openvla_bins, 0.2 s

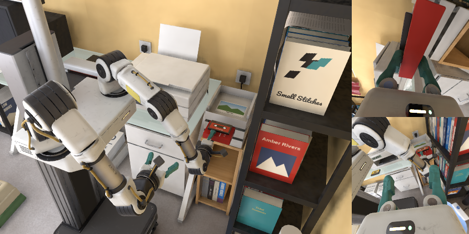R -41 140 902, 39 -43 82, 91 32 -26, 72. L 164 88 1298, 40 -59 70, 0 77 64, 29. Camera 1694, 1 -77 -64

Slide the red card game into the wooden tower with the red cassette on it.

128 129 129 128 128 128 255 128 130 129 128 128 128 0
